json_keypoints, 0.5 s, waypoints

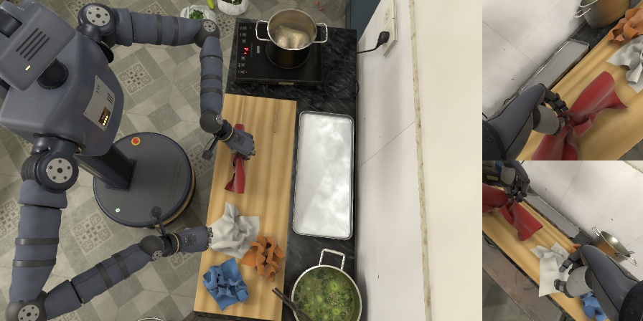R 443 -290 851, 12 18 -98, 94 29 17, 7, tips 15 31 125, 15 62 125, 7 43 74, -10 40 66, -21 39 60. L 533 0 854, 0 0 -100, -99 15 0, 2, tips 16 -40 123, 21 -56 125, 4 -57 125, -13 -53 122, -28 -55 109. Base. Camera 577 -389 2007, -4 30 -95, 99 14 1
{"right": {"points": [428.7, -312.2, 967.8, 430.6, -294.1, 848.4, 455.8, -286.4, 853.0], "thumb": [14.9, 31.0, 124.7], "index": [15.2, 62.4, 125.5], "middle": [6.6, 43.1, 74.2], "ring": [-9.9, 40.4, 65.9], "little": [-21.1, 39.3, 59.8]}, "left": {"points": [532.7, -0.5, 973.9, 522.2, 1.3, 853.8, 544.0, -2.0, 853.9], "thumb": [15.8, -39.6, 122.5], "index": [21.1, -56.0, 124.6], "middle": [3.8, -57.4, 124.7], "ring": [-12.8, -53.0, 122.0], "little": [-27.5, -55.1, 109.3]}, "base": [0.0, 0.0, 0.000]}

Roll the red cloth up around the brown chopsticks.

{"right": {"points": [428.6, -312.0, 968.1, 430.4, -294.0, 848.7, 455.7, -286.2, 853.3], "thumb": [14.9, 31.1, 124.7], "index": [14.7, 62.7, 125.8], "middle": [6.6, 43.0, 74.3], "ring": [-9.9, 40.4, 65.6], "little": [-20.9, 39.3, 59.9]}, "left": {"points": [537.3, 4.1, 982.5, 527.8, 5.3, 862.4, 547.8, 1.2, 862.5], "thumb": [15.6, -41.7, 121.9], "index": [20.9, -53.4, 123.6], "middle": [3.9, -56.5, 124.3], "ring": [-12.8, -53.2, 122.0]}, "base": [-0.1, 0.0, 0.000]}
